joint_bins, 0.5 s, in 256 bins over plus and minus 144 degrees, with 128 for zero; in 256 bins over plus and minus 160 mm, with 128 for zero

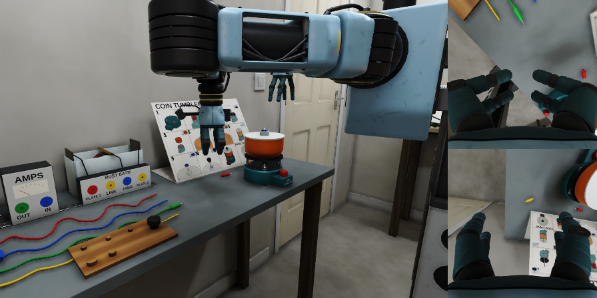R joints 109 63 -92 102 -78 103 130, 459 -296 273, 0 0 -100, 0 100 0, 112, tips 19 -66 131, 19 66 131, -19 66 131, -19 -66 131. L joints 93 59 -96 120 -90 86 16, 411 204 141, 0 0 -100, 71 -70 1, 26, tips 19 21 109, 19 -21 109, -19 -21 109, -19 21 109. Torso joints 687. Base. Camera -31 717 321, 60 -77 -23, -79 -62 -1

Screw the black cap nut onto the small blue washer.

128 128 128 128 128 128 128 255 128 128 128 128 128 128 128 128 128 128 128 128 126 140 125 121 126 124 126 60 128 128 128 128 128 128 128 128 128 128 128 128 129 128 128 128
